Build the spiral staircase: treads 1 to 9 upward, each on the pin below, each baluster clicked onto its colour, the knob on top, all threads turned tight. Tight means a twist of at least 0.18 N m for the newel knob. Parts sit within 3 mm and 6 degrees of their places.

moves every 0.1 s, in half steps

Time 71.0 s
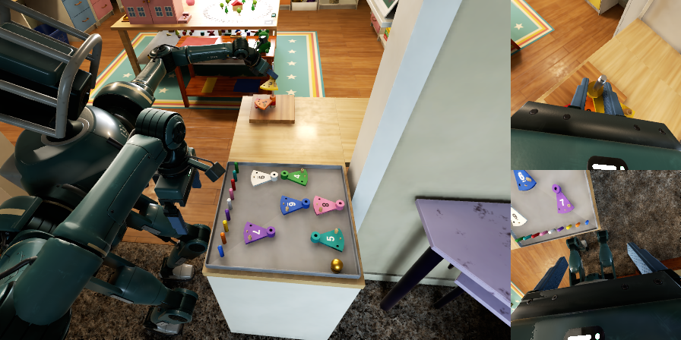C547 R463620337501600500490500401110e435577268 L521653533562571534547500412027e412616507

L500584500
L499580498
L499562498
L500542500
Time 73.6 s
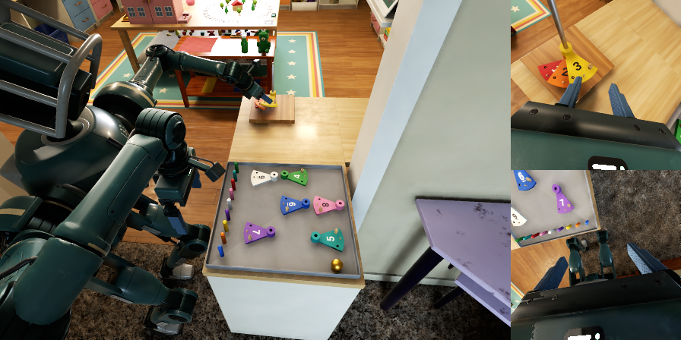C547 R463620337501600500490500401110e435577268 L512662504558574534550500414050e410616508

L512520389495496506500
L512520389495496506500
L511522390498496507500e582524479
L509522388498496507500e585526470
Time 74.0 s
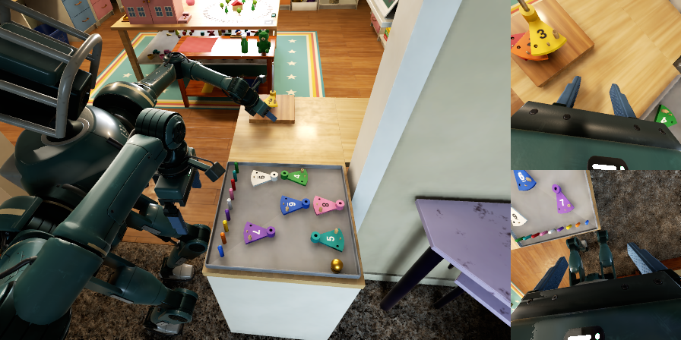C547 R463620337501600500490500401110e435577268 L515667477552579533553500415054e426622504

L512516389496496505504e585526464
L509522388493496508500e587534453
L512520389495496506500e587530446
L512522389496496508500
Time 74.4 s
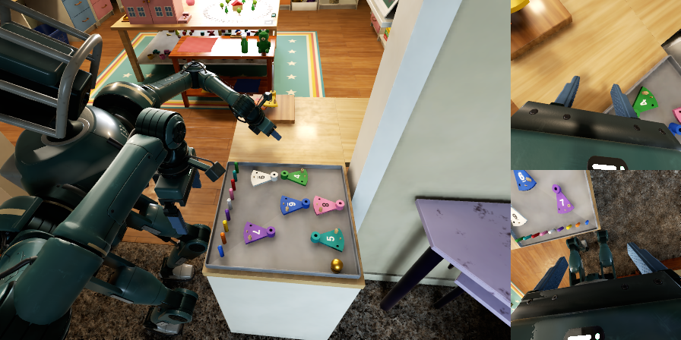C547 R463620337501600500490500401110e435577268 L517671453547582532556500417058e444628495

L512520392495496506500
L512518392495496506500
L510518396496496505503
L508516410496496505500
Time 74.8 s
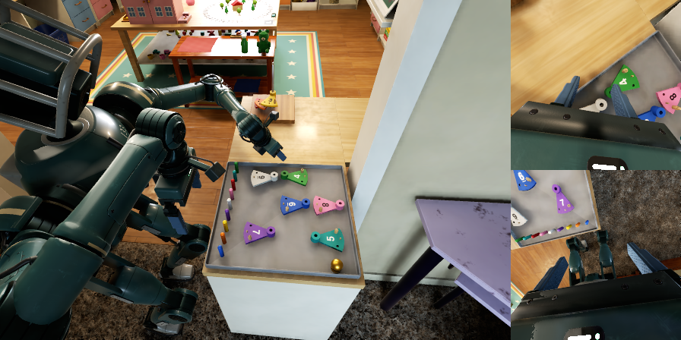C547 R463620337501600500490500401110e435577268 L520675430542585531559500419061e460634479

L506514428
L506510451497500502500
L503506470498500501500
L500502487
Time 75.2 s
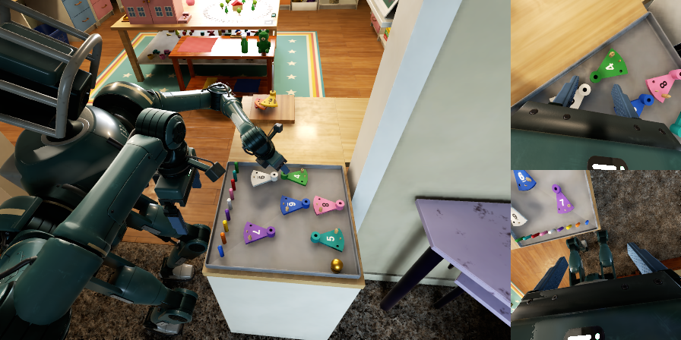C547 R463620337501600500490500401110e435577268 L521677419540587530560500420061e466636470

hold
hold
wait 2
L506512505500500500493
L512528509500500500484
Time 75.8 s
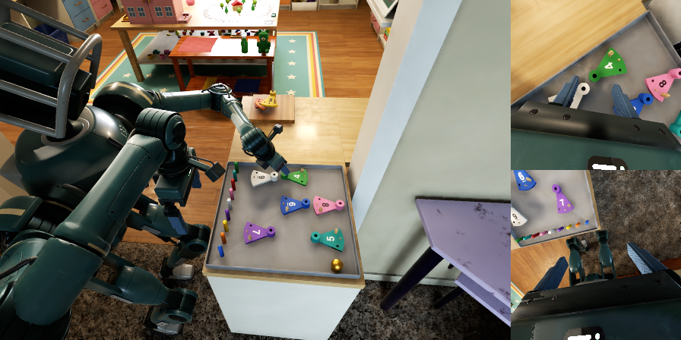C547 R463620337501600500490500401110e435577268 L521678418540586530560500420060e466637470

L516542515
L520546517500500500491
L519542516
L516536511
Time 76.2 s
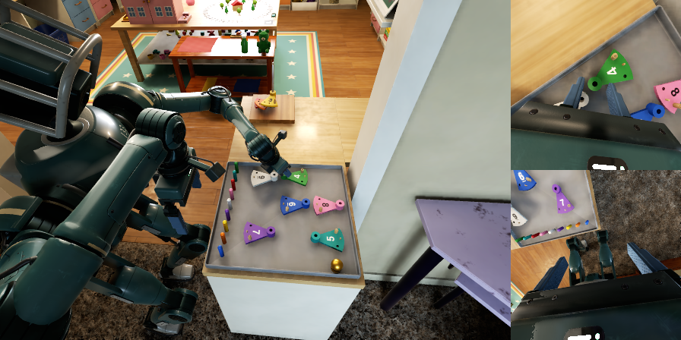C547 R463620337501600500490500401110e435577268 L525686421540587530560500420042e465640470

L512526509
L506516505
hold
L501502502
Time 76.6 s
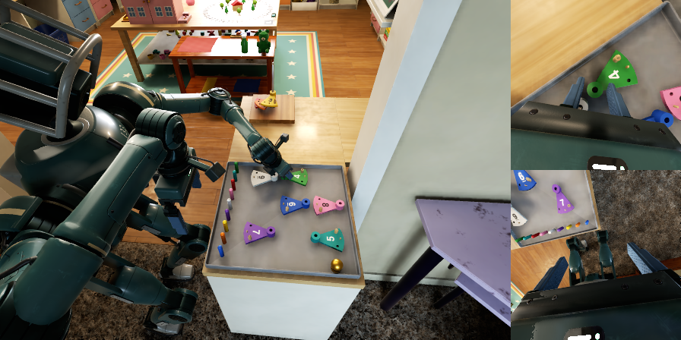C547 R463620337501600500490500401110e435577268 L527691423540586530560500420042e464641470

L500500500500498500460
L500500500500498500460
L502500499500500500461
L500500500
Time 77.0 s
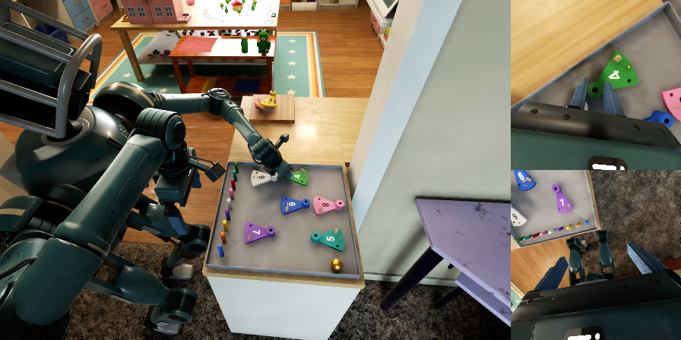C547 R463620337501600500490500401110e435577268 L527691423540586530560500420028e465641470

hold
hold
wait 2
L500482500e504486502
L500462500
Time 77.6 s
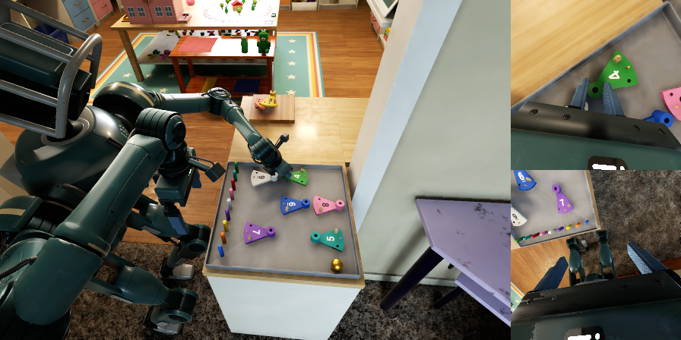C547 R463620337501600500490500401110e435577268 L527690423540586530560500420027e465640470

L501436502
L500422507500502500500
L502422526500508500500
L502434546500512500500
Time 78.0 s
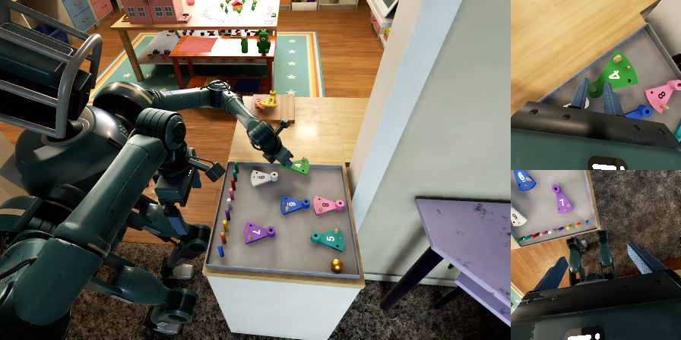C547 R463620337501600500490500401110e435577268 L527675425541586529558500419027e465634473

L502446570498518501500
L503454588498524501500
L500458594500526500500
L502458593500526500500
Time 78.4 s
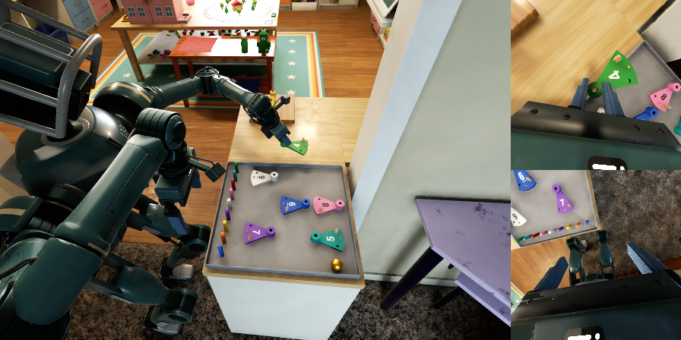C547 R463620337501600500490500401110e435577268 L527665443545587522544500410027e454628487

L503460595500526500500
L501460596500526500500
L501458596500526500500
L503458595500526500500
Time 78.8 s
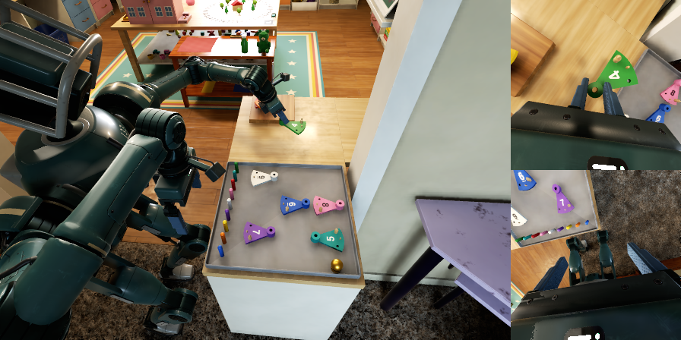C547 R463620337501600500490500401110e435577268 L527656463548587513526500403027e440623498

L503458595500526500500
L501458596502526499500
L501458596502526499500
L501458596500526500500
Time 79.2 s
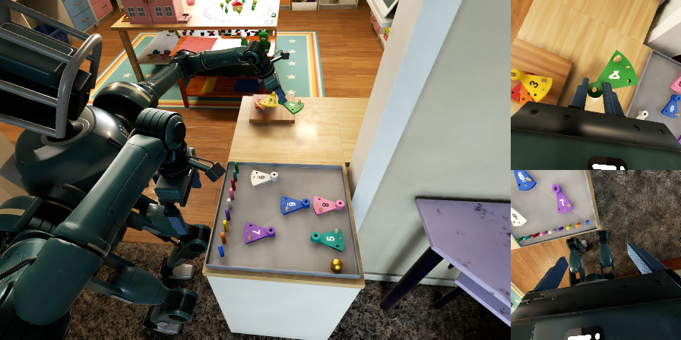C547 R463620337501600500490500401110e435577268 L528648481550587505510500400027e431620503

L502458593500526500500
L500458594500526500500
L501456596502528499500
Re501500502 L503458595502528499500e527482490
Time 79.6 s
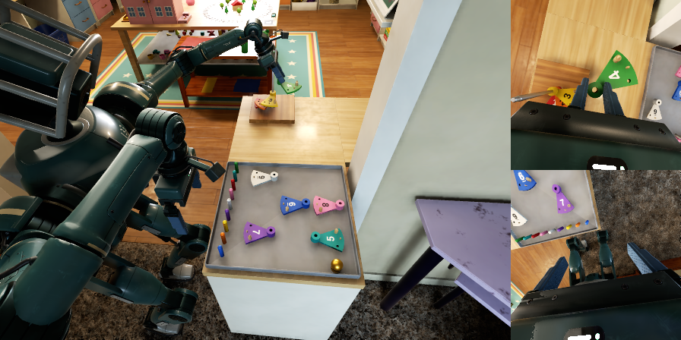C547 R463620337501600500490500401110e435577268 L528637504550587493488500401027e431618503

L505460594502526499500
L502460590502522499500
L500468574502520499500
L501476559503516500500
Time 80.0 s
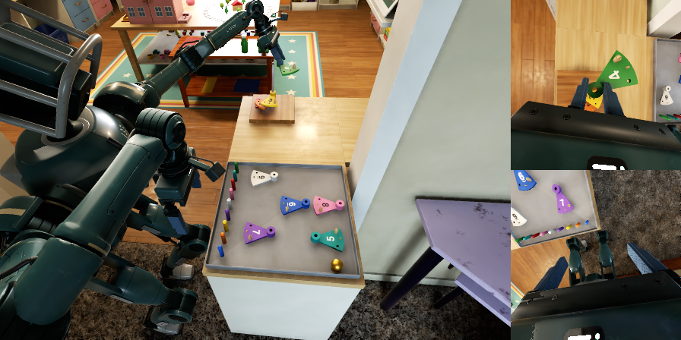C547 R463620337501600500490500401110e435577268 L528629523548586484470499404027e441612497

L502482543503510500500
L502488526501506502500
L500496513
hold
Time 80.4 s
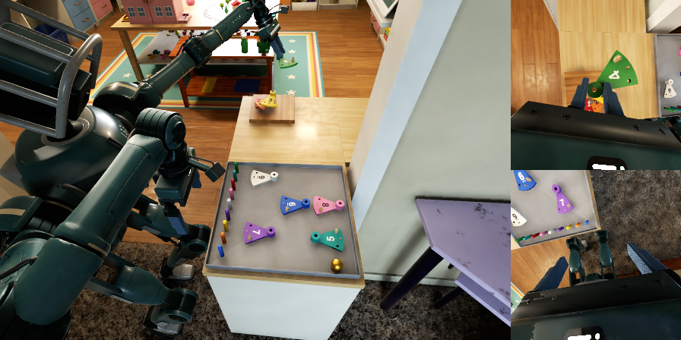C547 R463620337501600500490500401110e435577268 L528627528547586482465500406027e450603490

hold
L498500501500500500500
hold
L500500500
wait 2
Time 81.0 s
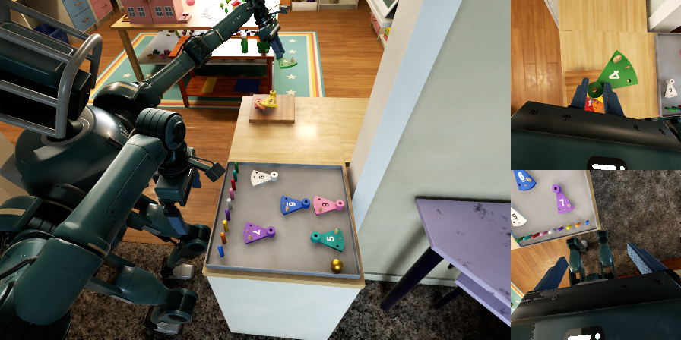C547 R463620337501600500490500401110e435577268 L528627529547587482465500406027e450603490

hold
L488500504
L475504506
L467510509
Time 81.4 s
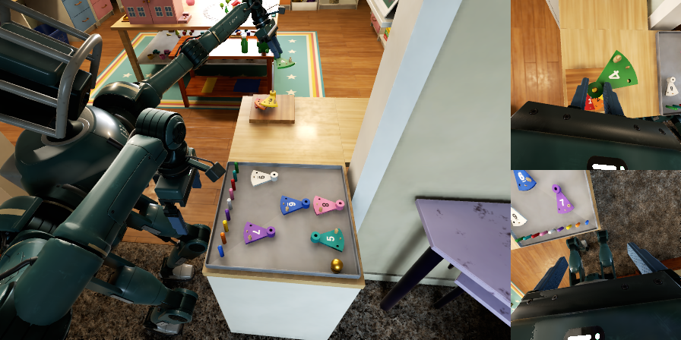C547 R463620337501600500490500401110e435577268 L525628530547587483465500406027e446606493

L470514507
L482518503
L493522500
L500522500
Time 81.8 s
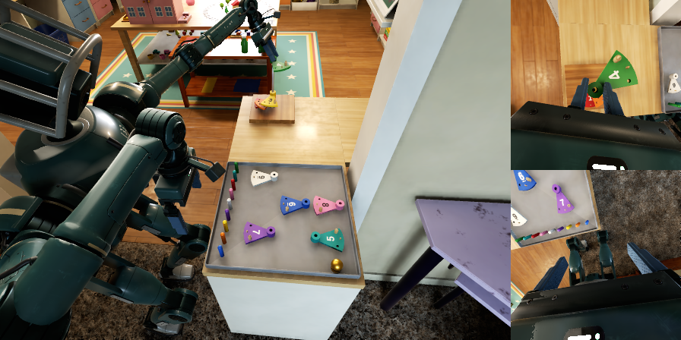C547 R463620337501600500490500401110e435577268 L521632531547587483465500406027e440611498

L500520500
L500516500
L500512500
L500506500
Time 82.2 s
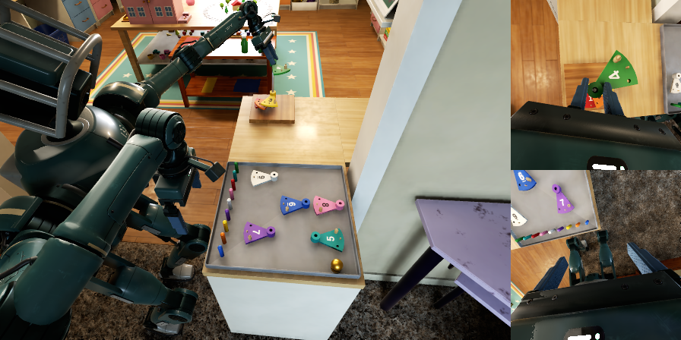C547 R463620337501600500490500401110e435577268 L521635531547587483465500406027e438613499

hold
hold
L502514499
L502532499
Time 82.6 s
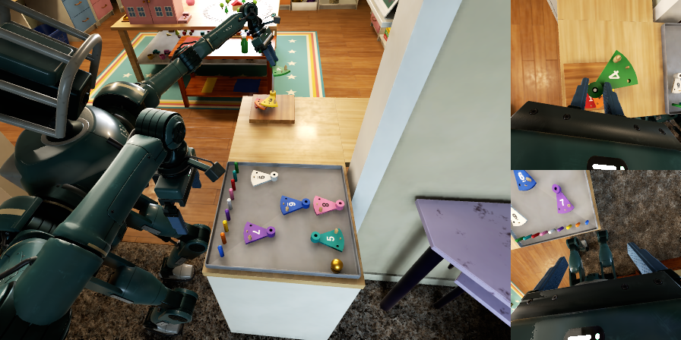C547 R463620337501600500490500401110e435577268 L521637531547587483465500406027e438614499

L502554499
L502568499
L502576499
L502578499
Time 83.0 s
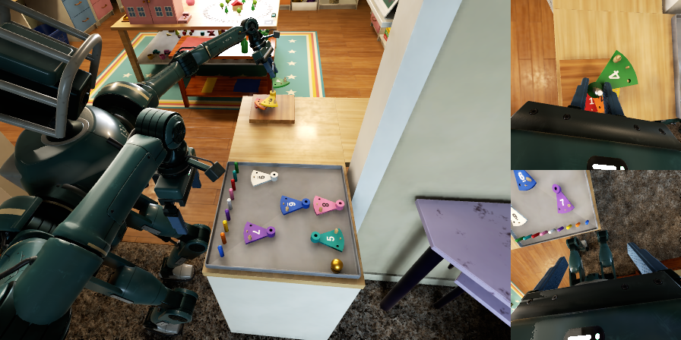C547 R463620337501600500490500401110e435577268 L521651531547587483465500406027e433619502

L502574499
L500568497
L500550497
L500534497
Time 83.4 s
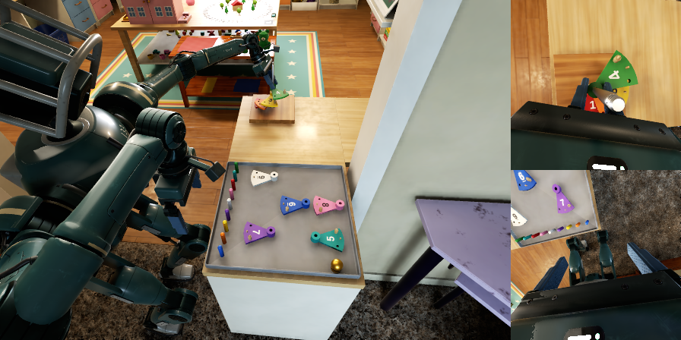C547 R463620337501600500490500401110e435577268 L521664531547587483465500406027e431622503

L500520497
L502510499
L502504499
hold
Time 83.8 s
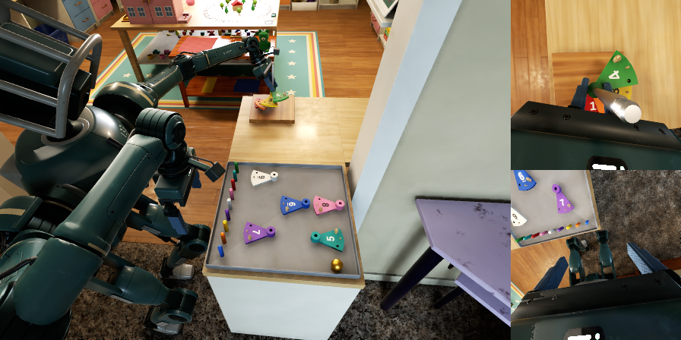C547 R463620337501600500490500401110e435577268 L521667531547587483465500406027e431623503

hold
hold
L500498497498500501513
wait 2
L500500503
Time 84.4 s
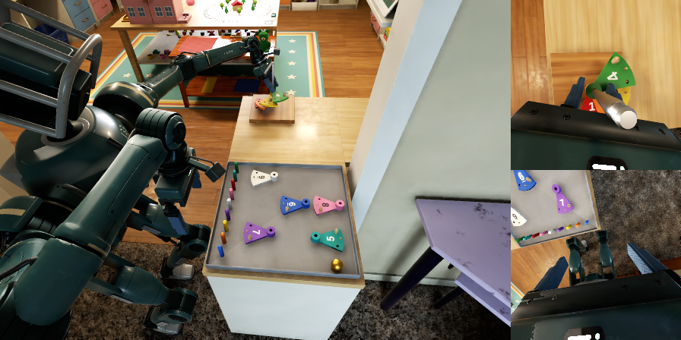C547 R463620337501600500490500401110e435577268 L522666530547587482465500406040e431623502

hold
hold
hold
L497488502
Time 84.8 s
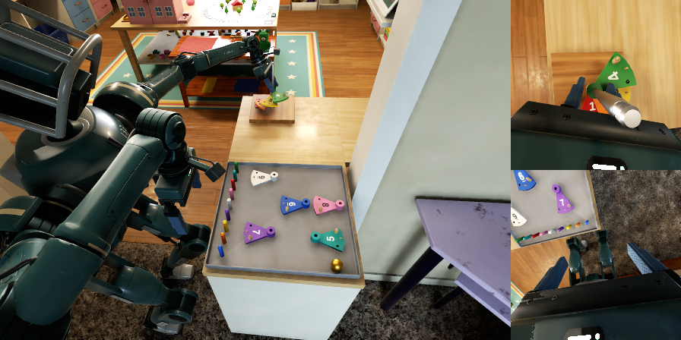C547 R463620337501600500490500401110e435577268 L521666531547587482465499406040e431623502

L491476504502500499504
L476466508
L462460513500500500505
L454456519
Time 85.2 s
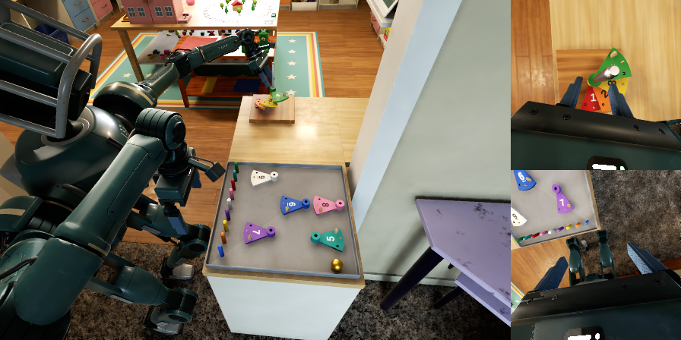C547 R463620337501600500490500401110e435577268 L516659533547587483465500406048e426621504

L456454518
L467442512
L480432507
L492436503
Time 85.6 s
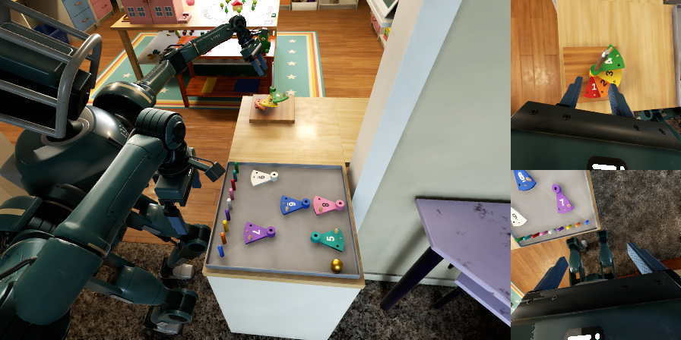C547 R463620337501600500490500401110e435577268 L509646535547586483465500406048e422618506

L500454500
L500476500
hold
hold
hold
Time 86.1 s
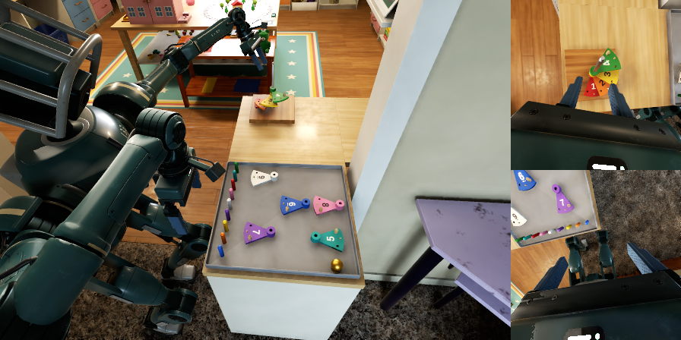C547 R463620337501600500490500401110e435577268 L509641535547587482465500406048e424617505

R500496500 L500496500
R500484500e500482500 L500484500e500480500
R500466500e500464500 L500466500e500462500
R500454500e500454500 L500452500e500454500
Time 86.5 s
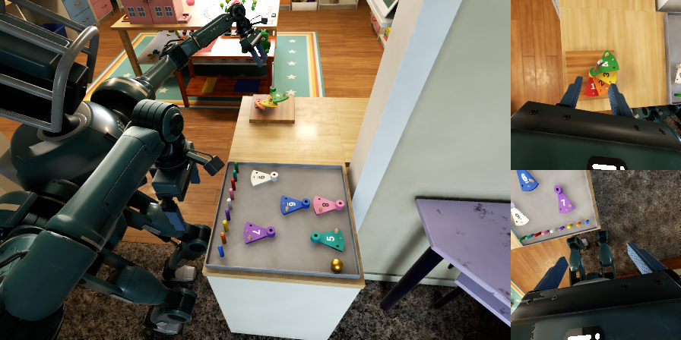C547 R463615337501600500490500401110e435574268 L509636535547587482465500406048e424613505

R500448500e498454501 L500448500e504454499
R500448500e498456501 L500450500e504456499
R500456500e500460500 L500458500e502460499
R500462500e502460499 L500462500e500460500
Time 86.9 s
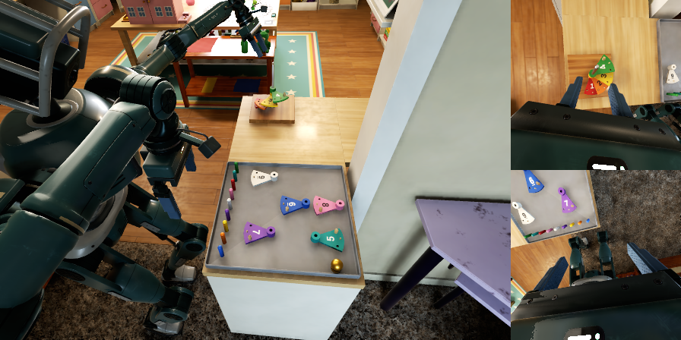C547 R463604337501600500490500401110e435564268 L509626535547587482465500406048e425604505

R500472500e502462499 L500472500e496458501
Re500478497 L500486500
hold
hold
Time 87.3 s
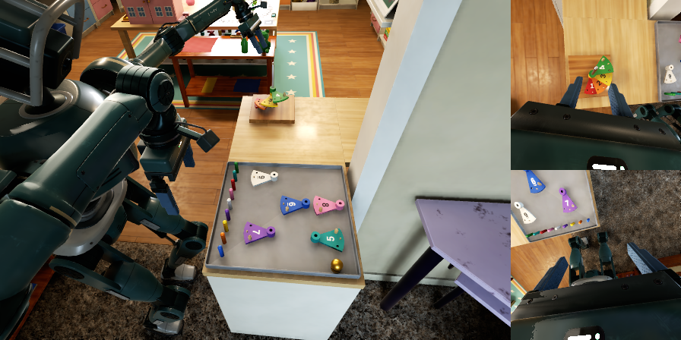C547 R463602337501600500490500401110e435559268 L509623535547587483465500406048e424598505

hold
hold
hold
B499504495
B498511486
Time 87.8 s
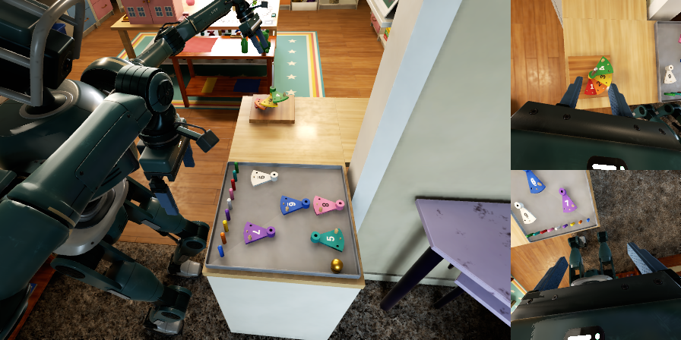C547 R463602337501600500489500401110e434559268 L511623535547587482464500407048e424599505

B498519476
B498525469
L501502502 B497529463
B496532458
